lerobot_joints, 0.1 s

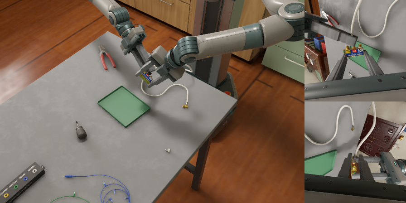R joints 73 23 -87 101 -109 26 -103, 620 175 136, 21 87 -45, -17 48 86, 22. L joints 101 52 -112 99 118 -42 52, 669 195 139, 21 -59 -78, -26 73 -63, 54. Torso joints 665. Camera 1288 821 1020, -48 -45 -76, -69 72 0
{"right_j1.pos": 73.1, "right_j2.pos": 22.5, "right_j3.pos": -86.6, "right_j4.pos": 101.0, "right_j5.pos": -109.0, "right_j6.pos": 26.4, "right_j7.pos": -102.9, "right_grip.pos": 17, "left_j1.pos": 101.1, "left_j2.pos": 51.5, "left_j3.pos": -112.1, "left_j4.pos": 98.8, "left_j5.pos": 118.2, "left_j6.pos": -42.2, "left_j7.pos": 52.2, "left_grip.pos": 42, "t1.pos": 665.1}

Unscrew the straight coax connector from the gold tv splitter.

{"right_j1.pos": 67.1, "right_j2.pos": 24.0, "right_j3.pos": -84.9, "right_j4.pos": 97.9, "right_j5.pos": -88.5, "right_j6.pos": 14.6, "right_j7.pos": -122.4, "right_grip.pos": 17, "left_j1.pos": 89.9, "left_j2.pos": 57.3, "left_j3.pos": -102.6, "left_j4.pos": 99.0, "left_j5.pos": 128.1, "left_j6.pos": -35.3, "left_j7.pos": 36.9, "left_grip.pos": 34, "t1.pos": 665.6}
